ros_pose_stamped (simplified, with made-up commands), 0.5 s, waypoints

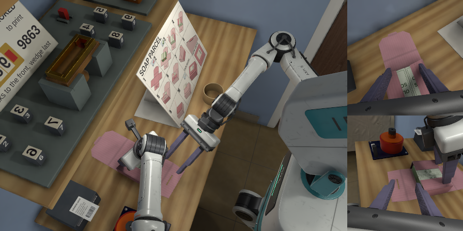R 453 29 60, 32 70 -64, 92 -38 5, 57. L 604 66 54, 48 -13 -87, -27 -96 -1, 75. Base. Camera 262 387 980, 26 -48 -84, -89 -46 -1
right_pose: {position: {x: 0.4534, y: 0.0287, z: 0.0595}, orientation: {x: -0.746, y: -0.513, z: -0.365, w: 0.216}}
right_gripper: {position: 0.0569}
left_pose: {position: {x: 0.6037, y: 0.0656, z: 0.0544}, orientation: {x: 0.958, y: -0.131, z: 0.253, w: 0.032}}
left_gripper: {position: 0.0755}
base: {forward: 0.0000, left: 0.0000, turn_left: 0.000}

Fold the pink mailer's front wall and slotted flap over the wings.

right_pose: {position: {x: 0.4458, y: 0.0382, z: 0.0216}, orientation: {x: -0.672, y: -0.633, z: -0.297, w: 0.243}}
left_pose: {position: {x: 0.6024, y: 0.0660, z: 0.0456}, orientation: {x: 0.960, y: -0.133, z: 0.247, w: 0.024}}
left_gripper: {position: 0.0757}
